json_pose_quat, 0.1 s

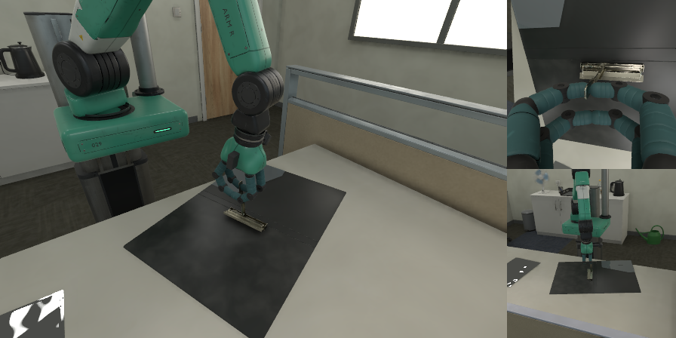R 389 177 87, -18 -7 -98, 92 33 -20, 0, tips 18 -8 130, 18 6 128, -18 5 129, -18 -5 129. Camera 788 -95 447, -67 54 -52, 61 79 3
{"arm": {"position": [0.389, 0.177, 0.087], "rotation": [0.057, -0.572, -0.814, 0.081], "gripper": 0.000, "thumb": [0.018, -0.008, 0.130], "index": [0.018, 0.006, 0.128], "middle": [-0.018, 0.005, 0.129], "ring": [-0.018, -0.005, 0.129]}}

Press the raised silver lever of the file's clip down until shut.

{"arm": {"position": [0.416, 0.187, 0.081], "rotation": [0.064, -0.571, -0.813, 0.091], "thumb": [0.018, 0.004, 0.122], "index": [0.018, -0.010, 0.118], "middle": [-0.018, -0.010, 0.117], "ring": [-0.018, 0.011, 0.117]}}
